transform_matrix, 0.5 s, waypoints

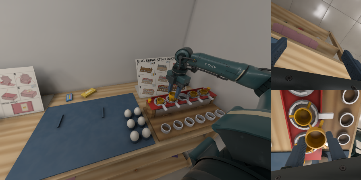R 378 -451 175, 0 1 -100, -100 5 0, 40. L 314 474 208, 0 0 -100, 0 100 0, 110. Base. Head -31 35. Camera 105 -45 511, 70 -41 -58, -51 -86 0
right matrix: -0.046 -0.999 -0.003 0.378 -0.999 0.046 0.008 -0.451 -0.008 0.003 -1.000 0.175; gripper: 0.040
left matrix: -1.000 0.000 0.000 0.314 0.000 1.000 0.000 0.474 0.000 0.000 -1.000 0.208; gripper: 0.110
base: 0.000 0.000 0.000
head: -0.533 0.619

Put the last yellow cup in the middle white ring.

right matrix: -0.182 -0.983 0.001 0.377 -0.983 0.182 0.004 -0.560 -0.004 -0.001 -1.000 0.145; gripper: 0.036
left matrix: -1.000 0.000 0.000 0.314 0.000 1.000 0.000 0.474 0.000 0.000 -1.000 0.207
